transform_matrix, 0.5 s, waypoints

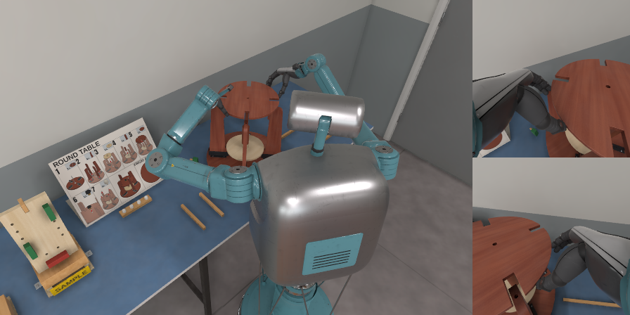R 647 -42 355, -17 54 -82, 97 26 -3, 75, tips 9 2 124, 18 94 125, 4 91 125. L 560 211 355, 21 -53 -82, -92 -40 2, 74, tips 10 -3 124, 18 -94 125, 4 -91 125. Base. Camera -607 409 1216, 70 -16 -70, -21 -98 2
right matrix: -0.197 0.966 -0.167 0.647 0.800 0.257 0.543 -0.042 0.567 -0.027 -0.823 0.355; gripper: 0.075; thumb: 0.009 0.002 0.124; index: 0.018 0.094 0.125; middle: 0.004 0.091 0.125
left matrix: 0.343 -0.916 0.209 0.560 -0.749 -0.401 -0.527 0.211 0.566 0.024 -0.824 0.355; gripper: 0.074; thumb: 0.010 -0.003 0.124; index: 0.018 -0.094 0.125; middle: 0.004 -0.091 0.125
base: 0.000 0.000 0.000

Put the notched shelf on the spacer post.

right matrix: -0.206 0.963 -0.172 0.641 0.793 0.268 0.548 -0.033 0.574 -0.023 -0.819 0.334; gripper: 0.060; thumb: 0.015 0.005 0.124; index: 0.021 0.090 0.125
left matrix: 0.338 -0.919 0.203 0.555 -0.747 -0.393 -0.536 0.210 0.572 0.029 -0.820 0.335; gripper: 0.073; thumb: 0.015 -0.003 0.125; index: 0.021 -0.092 0.125
